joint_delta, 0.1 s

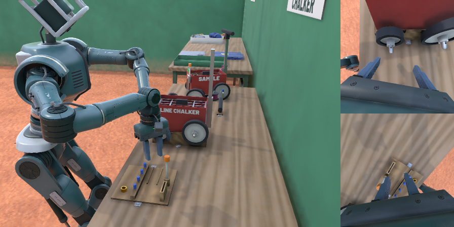R joints 76 68 -79 112 -100 91 104, 426 -330 942, 6 -6 -100, -87 -50 -2, 38. L joints 92 -8 -120 78 -99 86 148, 457 -1 851, 26 44 -86, 86 -51 0, 90. Torso joints 401. Base. Camera 419 -1205 1459, 7 92 -38, 100 -7 0

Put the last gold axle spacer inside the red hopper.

R502500501500502502500500 L509469506518440477404460 T498 B500500500
